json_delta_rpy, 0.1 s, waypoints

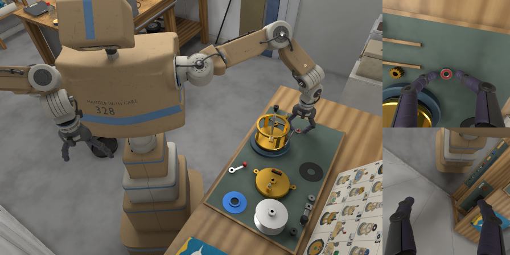R 265 -101 286, 0 0 -100, 0 100 0, 126, tips 0 -74 146, 0 74 147. L -8 705 29, 0 0 -100, 41 91 0, 36, tips 0 27 146, 0 -26 147. Base. Camera 824 284 999, -68 -5 -74, 2 100 -8

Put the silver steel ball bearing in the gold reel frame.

{"right": {"position": {"x": 0.2, "y": -0.8, "z": -0.1}, "rotation": {"roll": 0.1, "pitch": -0.1, "yaw": 0.0}}, "left": {"position": {"x": 0.5, "y": 0.5, "z": -0.7}, "rotation": {"roll": 0.3, "pitch": -0.2, "yaw": 0.0}, "grip": 0.23, "thumb": {"thumb_x": 0.0, "thumb_y": -7.0, "thumb_z": 0.0}, "index": {"index_x": 0.0, "index_y": 6.9, "index_z": 0.0}}}
